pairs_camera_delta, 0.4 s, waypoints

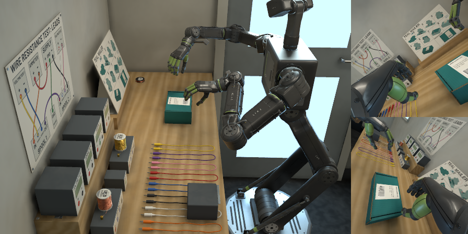R 20 -237 2008, -12 92 37, -57 25 -79, 46, tips 14 16 125, 21 77 126, 3 77 126, -13 77 122, -27 79 109. L 80 -81 1777, -52 71 47, 85 48 22, 49, tips 15 -15 125, 21 -79 126, 4 -79 126, -13 -80 121, -27 -82 109. Base. Camera 1051, 0 -85 -53

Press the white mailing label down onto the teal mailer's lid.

done
